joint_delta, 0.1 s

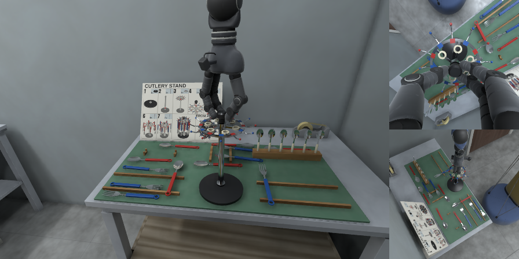R joints 98 54 -114 123 -74 -5 106, 606 -310 294, 0 -1 -100, 62 78 0, 19, tips 0 -22 177, 15 21 178, -15 17 177. Torso joints 899. Base. Camera 76 -320 504, 88 16 -44, 15 -99 -5

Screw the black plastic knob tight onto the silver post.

R491501513500492500741485t500512496i500489496m500493498 B500500500
